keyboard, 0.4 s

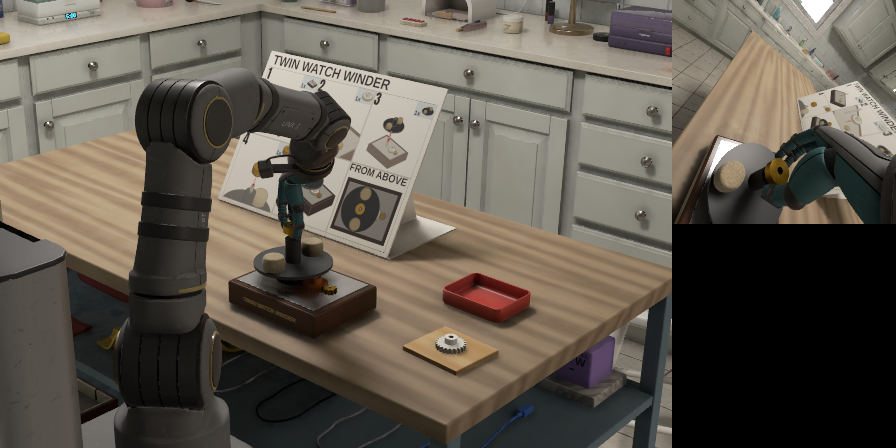R -61 604 1519, 0 100 -2, -28 2 96, 32, tips 13 17 105, 21 62 106, 5 61 105. Base. Camera 732, 0 37 93, 100 0 0

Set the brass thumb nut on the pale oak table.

> a1 e34 index -1 -1 0
